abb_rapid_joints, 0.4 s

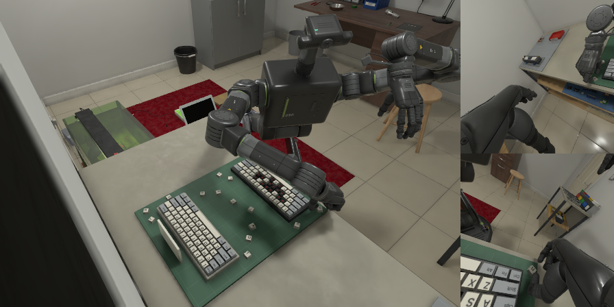R joints 117 26 -102 72 138 -73 -67, 572 -52 29, -7 -2 -100, -27 96 0, 12, tips 17 28 106, 17 66 107, 7 43 74, -10 40 66, -21 39 60. L joints 146 47 -82 117 95 -98 70, 458 171 244, 0 0 -100, -100 0 0, 96, tips 15 12 123, 21 -106 124, 4 -106 125, -13 -107 122, -28 -104 102. Torso joints 119. Base. Camera 1112 -401 754, -75 9 -65, 13 99 -2
T_ROB_R: MoveAbsJ [117.4,26.3,-102.1,71.6,137.7,-73.1,-67.0], vmax, fine, tool0;
T_ROB_R: g_MoveTo 11.8;
T_ROB_R: Set_thumb [17.4,27.9,106.2];
T_ROB_R: Set_index [17.4,66.2,107.4];
T_ROB_R: Set_middle [6.6,43.2,74.4];
T_ROB_R: Set_ring [-9.5,39.9,66.1];
T_ROB_R: Set_little [-21.3,39.1,59.5];
T_ROB_L: MoveAbsJ [145.5,46.9,-82.2,116.5,95.2,-98.1,69.8], vmax, fine, tool0;
T_ROB_L: g_MoveTo 96.0;
T_ROB_L: Set_thumb [15.1,12.0,123.1];
T_ROB_L: Set_index [21.1,-105.7,124.2];
T_ROB_L: Set_middle [4.0,-106.2,125.3];
T_ROB_L: Set_ring [-12.5,-106.9,121.5];
T_ROB_L: Set_little [-28.1,-104.4,102.2];
Set_torso [118.7];
Set_base [0.0,0.0,0.0];

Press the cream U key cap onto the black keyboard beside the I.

T_ROB_R: MoveAbsJ [115.4,26.5,-102.1,72.3,136.4,-71.5,-67.4], vmax, fine, tool0;
T_ROB_R: g_MoveTo 6.6;
T_ROB_R: Set_thumb [17.4,31.0,106.3];
T_ROB_R: Set_index [17.4,61.2,107.4];
T_ROB_R: Set_ring [-9.6,39.9,66.2];
T_ROB_R: Set_little [-21.0,39.1,59.2];
Set_base [-0.1,0.2,0.0];
